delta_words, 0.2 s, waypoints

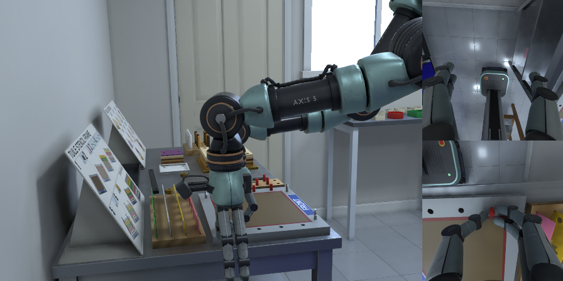R 47 408 961, -1 100 -7, -99 -2 -16, 11, tips 0 -16 145, 12 15 147, -12 9 145. L 18 322 643, 0 100 0, -15 0 99, 126, tips 0 75 145, 12 -74 147, -12 -74 147. Base. Camera 450, -1 20 98, 100 3 0

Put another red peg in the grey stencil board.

R up 1 near 1 tipaway 0 open 5t500498500i500502500m500506502 L right 1 near 1 tipaway 0 B500500500
